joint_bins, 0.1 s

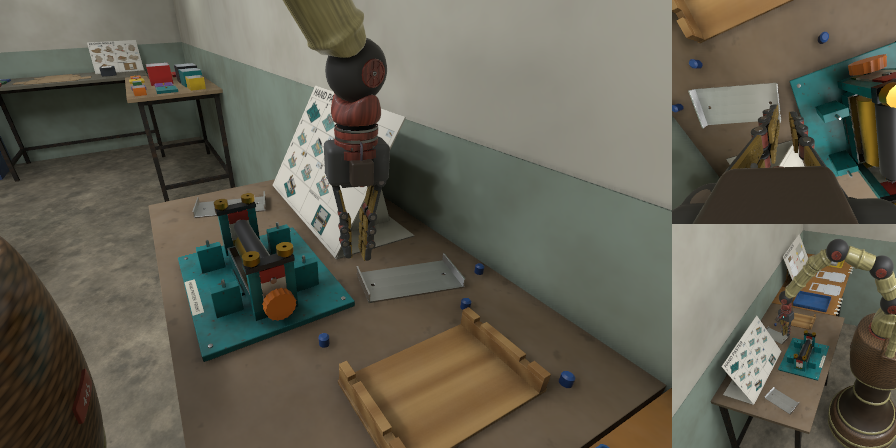R joints -11 27 36 84 0 34 112, 606 114 89, 0 0 -100, -98 20 0, 16. Torso joints 272. Base. Camera 388 -384 433, 30 82 -49, 93 -36 -3

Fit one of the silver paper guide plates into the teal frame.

129 131 128 126 129 127 125 32 128 128 128 128
